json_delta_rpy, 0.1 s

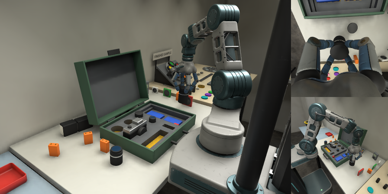R 394 -405 149, 0 0 -100, 67 -74 0, 51, tips 0 -35 157, 35 0 157, 0 35 157, -35 0 157. Base. Camera -92 680 563, 53 -76 -38, -81 -58 4

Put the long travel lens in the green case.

{"arm": {"position": {"x": 4.8, "y": 21.1, "z": 8.3}, "rotation": {"roll": 0.0, "pitch": 0.1, "yaw": 0.2}, "grip": 0.23}}
